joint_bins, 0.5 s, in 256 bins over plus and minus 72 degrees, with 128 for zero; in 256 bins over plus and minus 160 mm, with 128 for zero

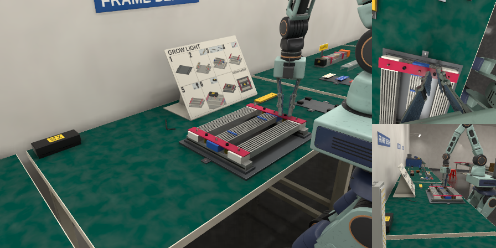R joints 5 21 -14 138 13 23 -147, 330 -91 881, -1 1 -100, -88 -47 1, 18. Torso joints 372. Base. Camera -203 784 1302, 71 -56 -43, -64 -77 -5

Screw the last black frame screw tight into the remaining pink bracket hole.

131 128 132 128 124 127 117 0 128 128 128 128
